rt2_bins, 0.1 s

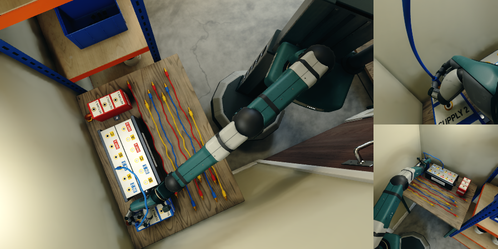R 869 -334 123, 93 22 -31, 24 -97 1, 1, tips 18 35 105, 19 56 108, 6 45 63. Base. Camera 522 -269 1032, -11 -6 -99, -42 91 -1

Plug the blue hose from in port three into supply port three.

0 127 128 127 128 128 128 255 128 128 128 128 128 128 128 128 128 128 128 128
